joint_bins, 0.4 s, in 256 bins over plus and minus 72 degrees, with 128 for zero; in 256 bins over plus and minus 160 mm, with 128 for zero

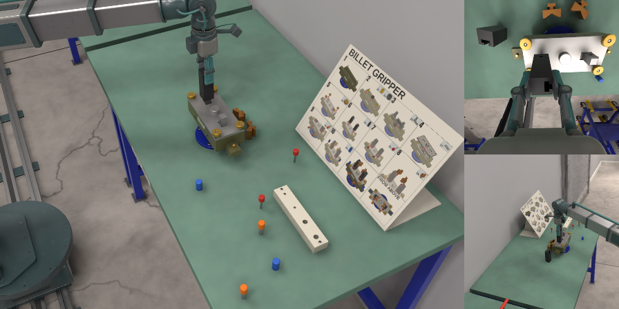R joints 25 97 140 140 0 -97 -24, 714 -313 190, 0 0 -100, -2 -100 0, 32. Torso joints 678. Base. Camera 273 -1321 1027, 32 61 -73, 89 -46 0

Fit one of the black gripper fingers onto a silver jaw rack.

128 127 128 128 128 129 128 59 128 128 128 128
